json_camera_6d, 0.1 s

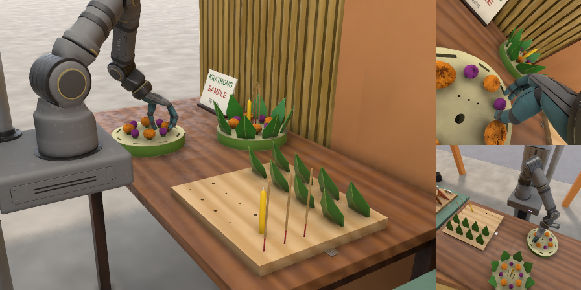R -170 -59 1422, 4 96 28, 97 -11 22, 34, tips 13 16 105, 18 63 105, 3 63 105. Base. Camera 507, 0 -93 -36
{"arm": {"position": [-0.170, -0.059, 1.422], "rotation": [-0.245, -0.261, 0.934, 0.969, -0.106, 0.224], "gripper": 0.034, "thumb": [0.013, 0.016, 0.105], "index": [0.018, 0.063, 0.105], "middle": [0.003, 0.063, 0.105]}, "base": [0.000, 0.000, 0.000]}

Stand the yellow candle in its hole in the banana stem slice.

{"arm": {"position": [-0.159, -0.079, 1.394], "rotation": [-0.228, -0.262, 0.938, 0.973, -0.101, 0.208], "gripper": 0.034, "thumb": [0.012, 0.016, 0.104], "index": [0.018, 0.063, 0.105], "middle": [0.003, 0.063, 0.105]}, "base": [0.000, 0.000, 0.000]}
